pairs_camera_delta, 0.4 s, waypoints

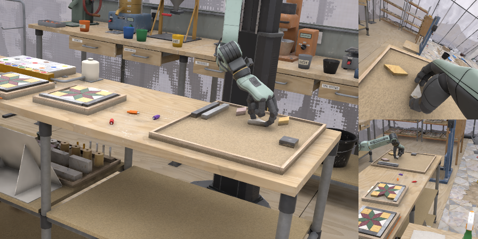R 296 -4 1713, 7 91 40, 70 25 -67, 48, tips 19 23 149, 31 90 150, 8 90 150, -13 49 80. Base. Camera 535, 8 -95 -31

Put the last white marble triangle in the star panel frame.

position x=+0 y=+3 z=+1 rotation rx=-0.1 ry=+0.0 rz=+0.0 grip=-4 thumb thumb_x=+0 thumb_y=+3 thumb_z=+0 index index_x=+0 index_y=-4 index_z=+0 middle middle_x=+0 middle_y=-4 middle_z=+0 ring ring_x=+0 ring_y=+0 ring_z=+0 | base forward=+0 left=+0 turn_left=+0.0
